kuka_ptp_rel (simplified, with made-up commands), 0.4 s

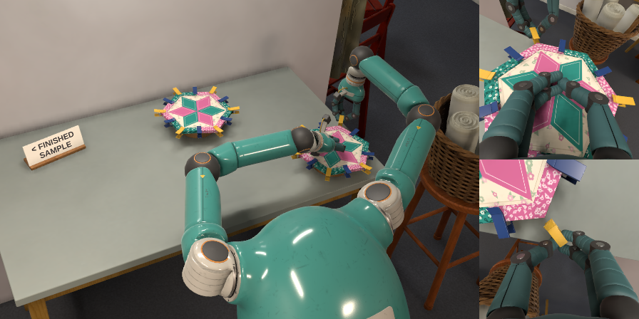R joints 112 87 -74 67 102 -91 -11, 591 -473 870, 5 7 -100, 95 30 7, 0, tips 0 -7 146, 12 10 147, -12 5 146. L joints 123 10 -75 79 56 -42 138, 472 -364 887, 29 -77 -56, -90 -42 11, 0, tips 0 7 145, 12 -3 146, -12 -1 144. Torso joints 323. Base. Camera -735 638 2182, 65 -36 -67, -45 -89 5

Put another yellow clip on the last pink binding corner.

R: PTP_REL {A1 -1.07, A2 3.00, A3 0.57, A4 6.32, A5 0.51, A6 2.42, A7 4.35}
L: GRIP(0.5)
